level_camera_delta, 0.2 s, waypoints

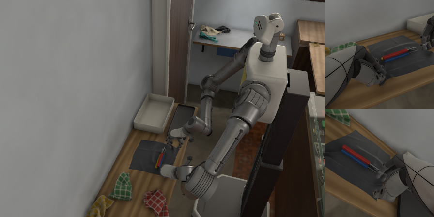R 85 1330 1170, -1 100 0, -96 -1 28, 31, tips 15 27 134, 25 75 136, 6 75 135, -12 75 131. L 46 1342 989, 7 91 42, 96 5 -28, 0, tips 18 -46 133, 26 -56 136, 6 -54 135, -11 -55 131. Base. Camera 1371, 1 66 75, 100 -1 0

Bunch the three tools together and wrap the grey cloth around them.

R499508501500501500500t500500500i500500500m500500500r500499500 L500500500t501496499i499502499m500500500r500500500 B500500500
